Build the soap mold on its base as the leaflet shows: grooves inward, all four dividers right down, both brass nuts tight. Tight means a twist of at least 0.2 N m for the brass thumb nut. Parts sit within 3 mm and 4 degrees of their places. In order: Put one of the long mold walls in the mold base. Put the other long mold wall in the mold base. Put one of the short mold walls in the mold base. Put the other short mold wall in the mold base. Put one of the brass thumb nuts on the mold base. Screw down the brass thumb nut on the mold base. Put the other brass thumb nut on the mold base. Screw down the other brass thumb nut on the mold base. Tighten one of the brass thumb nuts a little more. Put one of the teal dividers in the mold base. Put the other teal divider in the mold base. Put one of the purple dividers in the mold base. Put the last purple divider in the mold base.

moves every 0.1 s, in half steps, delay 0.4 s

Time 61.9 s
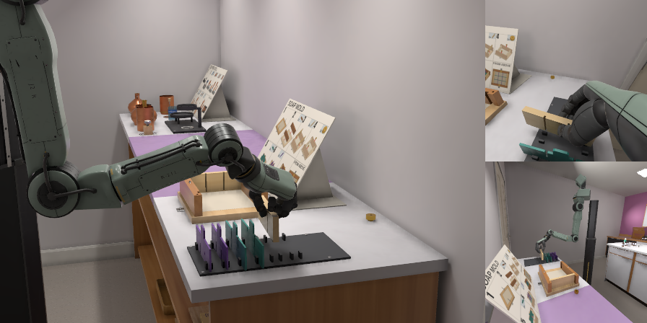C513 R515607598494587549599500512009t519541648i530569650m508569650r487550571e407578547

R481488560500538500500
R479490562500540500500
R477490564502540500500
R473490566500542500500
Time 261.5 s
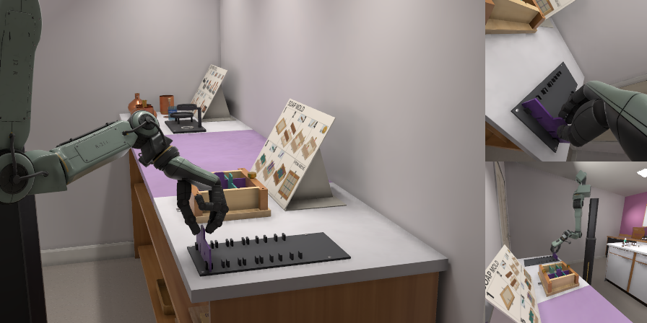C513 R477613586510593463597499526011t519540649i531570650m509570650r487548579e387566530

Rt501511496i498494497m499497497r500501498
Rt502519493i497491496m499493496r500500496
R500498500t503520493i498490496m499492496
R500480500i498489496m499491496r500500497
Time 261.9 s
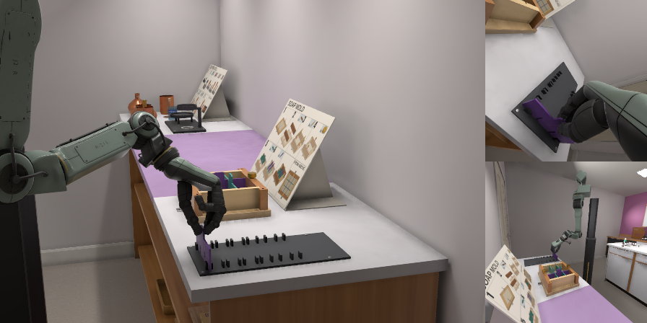C513 R477613586510593464597499526001t519544649i532564651m509565650r487548579e387566530

R500460504r500500497
R502446524500492500500t502519493r500500497
R504440548500482502500r500501497
R506442580498466502500r500501497
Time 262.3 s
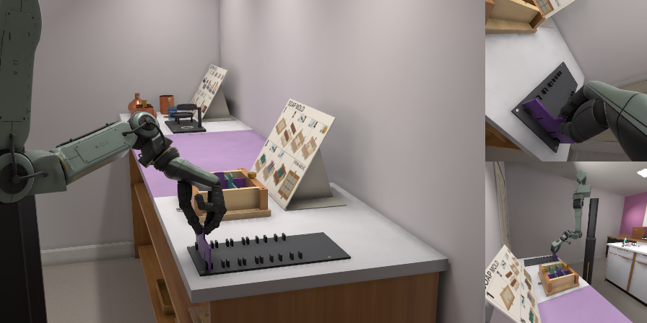C513 R477613586510593464597499525000t519546648i531564650m508565649r487548576e387566530

R508450604498448500500
R507458614500440500500r500501497
R507464616502440502500
R507468618502438502500
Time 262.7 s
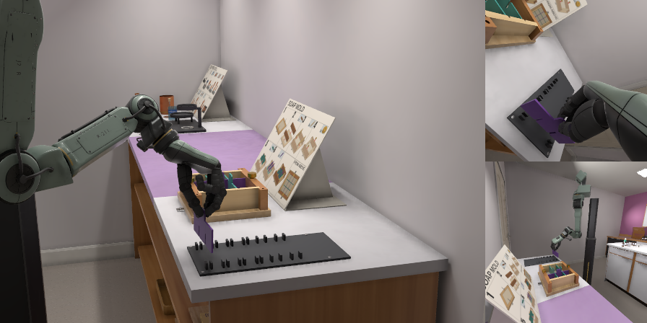C513 R477604589512593464595499530000t519546648i531563650m507565649r487548573e390567532

R509472620502438502500r500502499
R511476619502438502500
R511482619502438502500
R511486619502438502500
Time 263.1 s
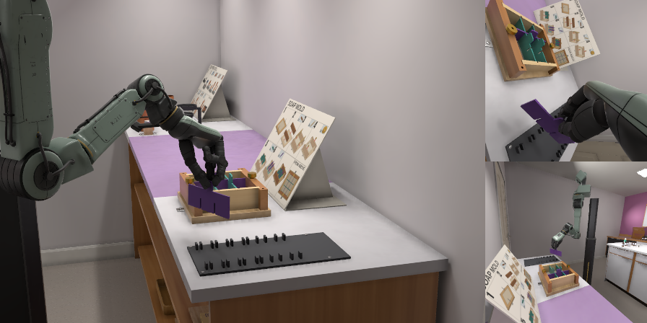C513 R479593615526592472574500568000t519546648i531563650m507565649r486550569e399569543

R511492619502438502500
R513500617502438502500
R513508611504442502500
R511520591504456502500
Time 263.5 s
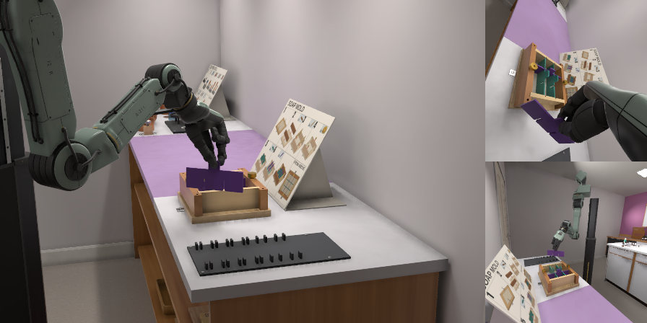C513 R482588639535592484540501592000t519546648i531563650m507565649r486552568e409568557

R509530567504472502500
R503530540502486502500
R501522516
R500514504
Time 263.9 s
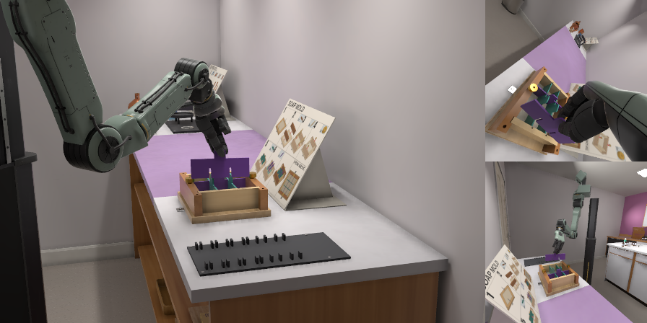C513 R484587669537593502489502599000t519546648i531563650m507565649r486552568e422562574

R500508500502500500500
hold
hold
hold
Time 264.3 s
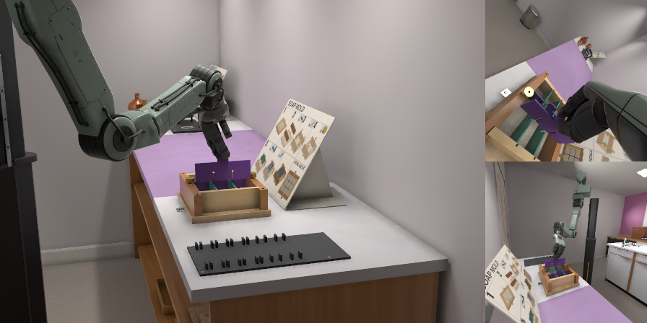C513 R486593680536593508476501597000t519546648i531563650m507565649r486552568e427559580

hold
hold
R500498500508504501500
R502498500512506501500
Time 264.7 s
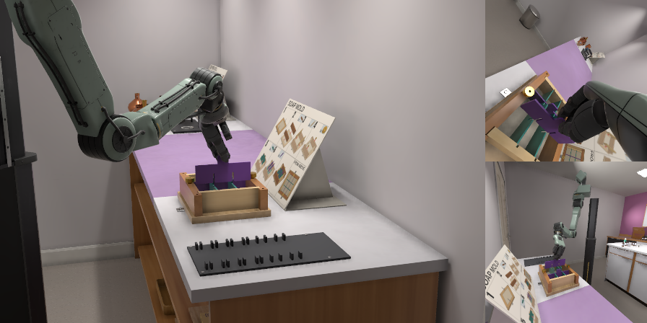C513 R486594680536593509476500597000t519546648i531563650m507565649r486552568e427559580

R502500500508504501500
R500502500i497489495m500492496
R500506500
R500508500
R498508500
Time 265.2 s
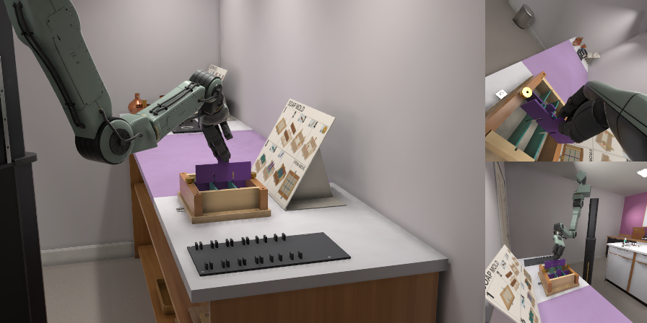C513 R486594680536593513479495598000t519546648i531563650m507565649r486552568e426560578

R498506500
R500506498
R500508498
R500508500
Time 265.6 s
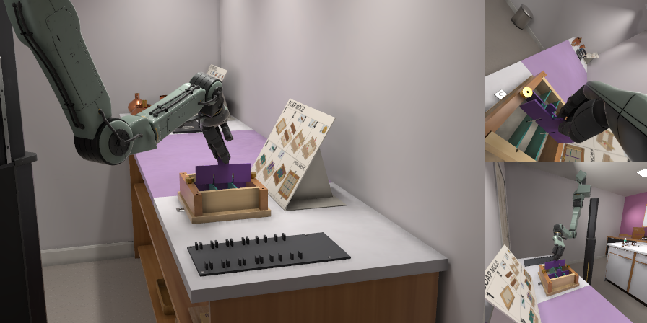C513 R486595680535593513479494598000t519546648i531563650m508565649r486552568e425560577

R500506500
hold
hold
hold
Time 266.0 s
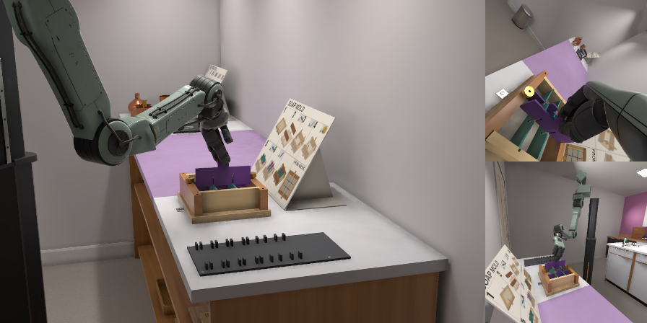C513 R486597680536593513479494598000t519546648i531563650m508565649r486552568e425561577

hold
R498502500
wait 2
R494518498504502494500
R492532499505504490500
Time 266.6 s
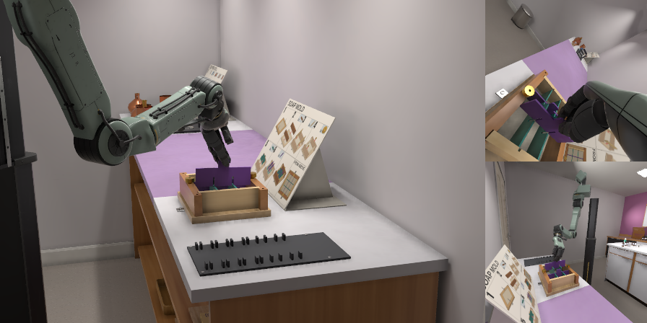C513 R486597680535593513479494598000t519546648i531563650m508565650r486552568e425561577

R496536498
R498534498
R500534500
R500534500
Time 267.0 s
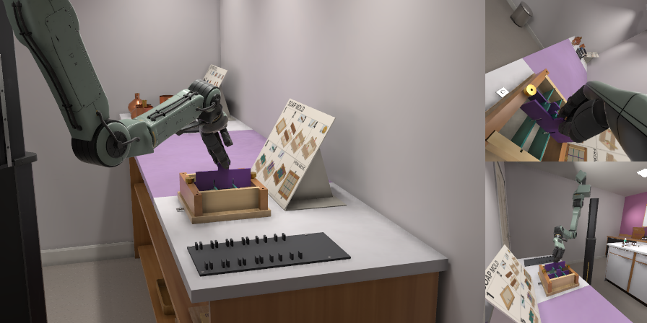C513 R486600680538591514480494598000t519546648i531563650m508565650r486552568e424561576

R500526500
R500516498
R500508498
hold
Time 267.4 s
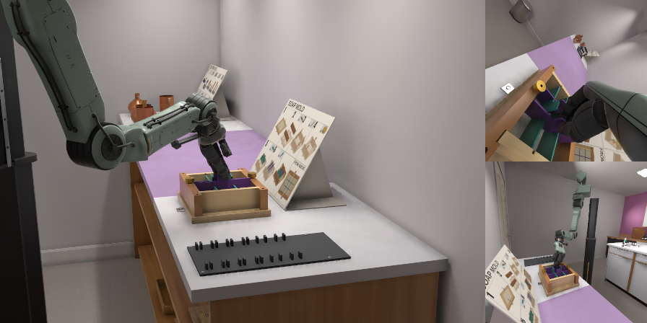C513 R485608680540591514481493598000t519546648i531563650m508565650r486552568e422562574

hold
hold
hold
R498502500t502510497i498495498m500495498
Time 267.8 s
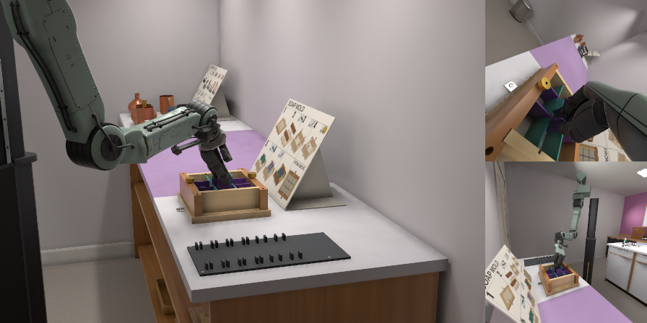C513 R486610680540590515481493598000t519546648i531563650m508565650r486552568e422562574

Rt501500500i500499500m500499500
Rt500499500i500501500m500501500
R500502498
Rt500500499i500501500m500501500
R500496500i500501500m500501500
R500476500t500496500i500506500m500506500r500500501
R500452498t501493500i500509499m500507499r500498505
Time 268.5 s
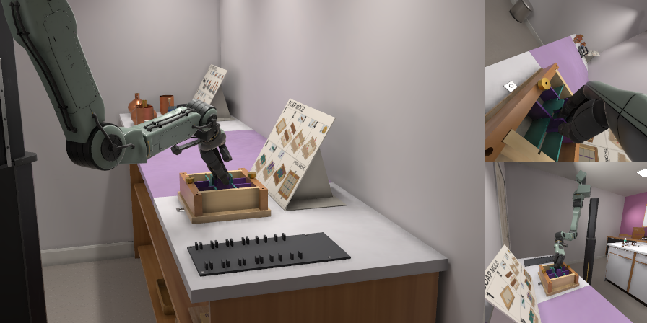C513 R485610680540590515480493598001t519544649i532564650m509566650r486552568e422562574

R498434494502500500500t501495501i500507500m500505500r500499506
R493424487506498504500t501499500i500502500m500501500r500499506
R481424465515496509500t500498500i499503500m500502500r500499506
R472432444523494514500t500494500i499506500m500506500r500498505
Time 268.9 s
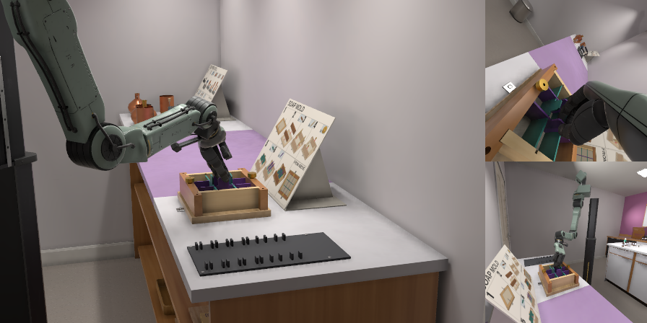C513 R485607680540591515480493598008t518542648i531568650m509570650r486552568e422562574

R467448436527494516500t500493500i500508500m500508500r500498504
R469464440527494514500
R479480460519496511500
R488492479511498507500
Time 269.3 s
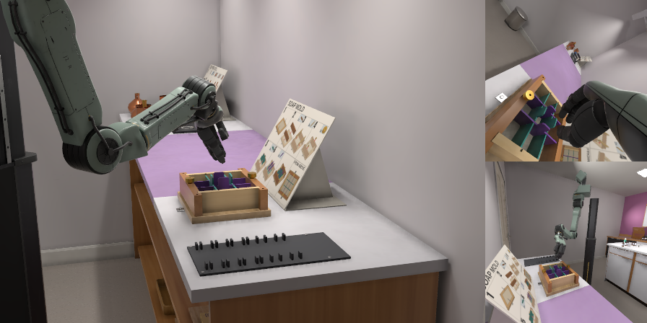C513 R483593677537591521479486597015t519539648i531573650m509573650r487550576e421564571

R495498492504498504500
hold
R500500498
hold
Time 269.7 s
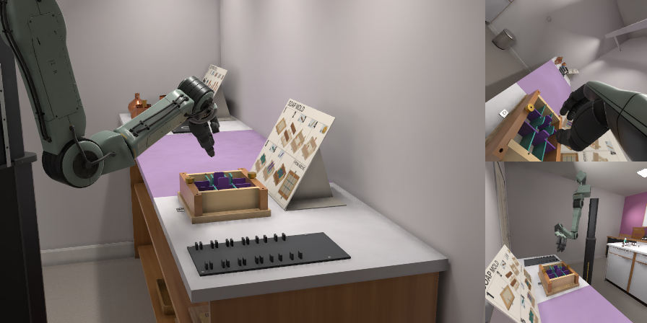C513 R476583665527588540478466591030t519532648i531581650m509581650r487548580e414567558

hold
hold
hold
hold
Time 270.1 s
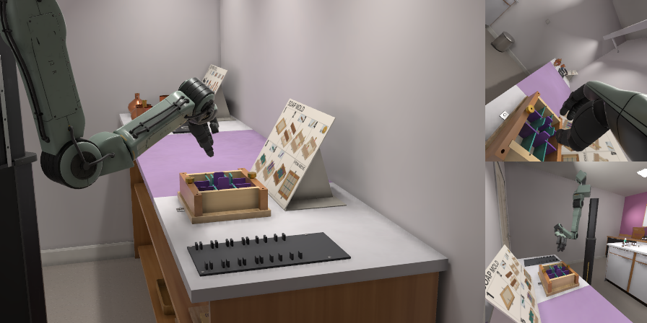C513 R476583664525588541477464591030t519532648i531581650m509581650r487548580e413567557

hold
hold
hold
hold
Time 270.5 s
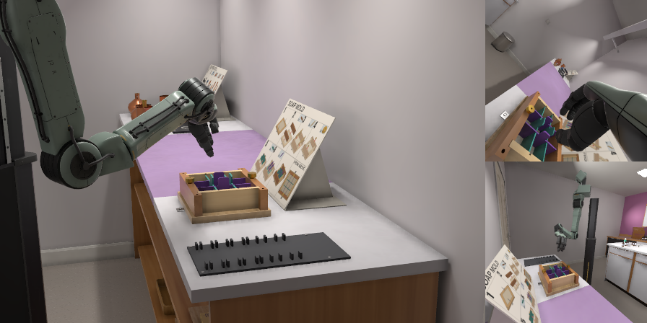C513 R476583664525588541477464591030t519532648i531581650m509581650r487548580e413567557

hold
hold
hold
hold
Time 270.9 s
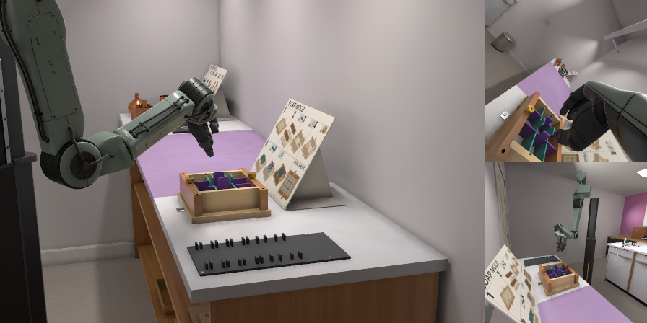C513 R476583664525588541477464591030t519532648i531581650m509581650r487548580e413567557

hold
hold
hold
hold
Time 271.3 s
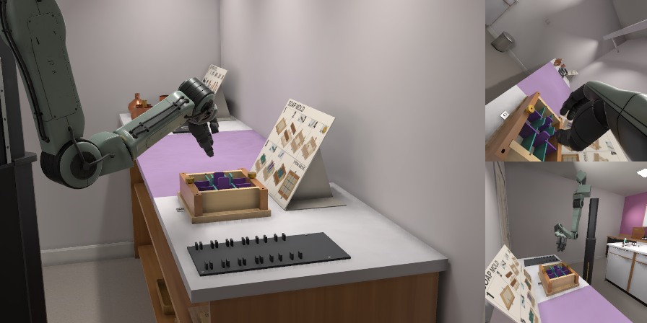C513 R476583664525588541477464591030t519532648i531581650m509581650r487548580e413567557

done
